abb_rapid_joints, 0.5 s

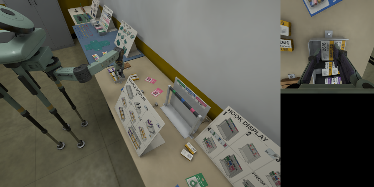R joints 42 108 -92 96 -69 92 123, 717 60 41, -11 -4 -99, -93 -35 12, 35. Torso joints 619. Base. Camera 799 -942 847, 8 68 -73, 99 -13 -2
MoveAbsJ [41.6,107.8,-91.6,96.3,-68.6,92.2,123.5], vmax, fine, tool0;
g_MoveTo 35.0;
Set_torso [618.9];
Set_base [0.0,0.0,0.0];

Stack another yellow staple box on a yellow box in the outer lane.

MoveAbsJ [41.5,107.8,-91.7,96.3,-68.6,92.2,123.6], vmax, fine, tool0;
g_MoveTo 50.0;
